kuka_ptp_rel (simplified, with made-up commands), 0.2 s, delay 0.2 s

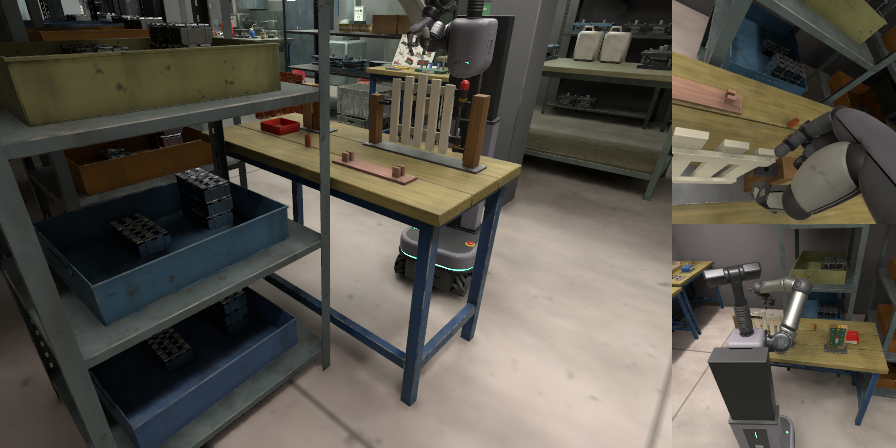R joints 146 27 57 112 101 80 -61, 466 -50 1150, 6 15 -99, 71 -70 -6, 17, tips 12 18 104, 13 60 105, 5 37 62, -8 34 56. Torso joints 810. Base. Camera 1908 588 1273, -73 -50 -46, -57 82 1

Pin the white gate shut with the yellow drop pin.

PTP_REL {A1 -0.19, A2 -0.33, A3 0.03, A4 -0.35, A5 0.04, A6 0.00, A7 -0.04}
SET_base({forward -16.6, left -14.6, turn_left -3.04})
